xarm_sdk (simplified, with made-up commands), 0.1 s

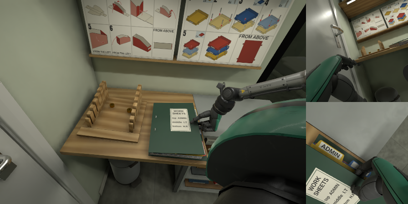R 309 -486 869, 57 57 -59, -41 -42 -81, 4, tips 16 36 124, 24 55 124, 8 54 124, -10 43 56, -22 41 51. L 218 199 780, 44 -68 -59, -62 25 -75, 96, tips 15 12 123, 21 -106 124, 4 -106 125, -13 -107 122, -28 -104 102. Base. Head -38 36. Camera 104 -53 1353, 59 -49 -64, -61 -79 5
right.set_servo_cartesian([309.2, -486.1, 868.6, -126.1, 0.0, -44.7])
right.set_gripper_position(34)
right.move_thumb(15.5, 35.8, 123.7)
right.move_index(23.9, 55.3, 124.4)
right.move_middle(7.5, 53.8, 124.3)
right.move_ring(-9.9, 43.0, 55.9)
right.move_little(-21.7, 41.3, 50.9)
left.set_servo_cartesian([217.9, 199.4, 779.8, -128.3, -17.9, -133.4])
left.set_gripper_position(850)
left.move_thumb(15.0, 12.0, 123.1)
left.move_index(21.1, -105.7, 124.2)
left.move_middle(4.0, -106.2, 125.3)
left.move_ring(-12.5, -106.9, 121.5)
left.move_little(-28.1, -104.4, 102.2)
base.move(0.0, 0.0, 0.0)
head.move(-37.8, 36.5)

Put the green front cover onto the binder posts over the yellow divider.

right.set_servo_cartesian([308.8, -486.0, 867.7, -126.0, 0.1, -44.7])
right.set_gripper_position(147)
right.move_thumb(15.5, 30.1, 123.7)
right.move_index(23.9, 60.4, 125.3)
right.move_middle(7.0, 63.9, 124.7)
right.move_ring(-9.9, 41.3, 60.0)
right.move_little(-21.2, 39.2, 55.0)
left.set_servo_cartesian([218.0, 199.4, 779.8, -128.3, -17.9, -133.4])
head.move(-37.7, 36.5)
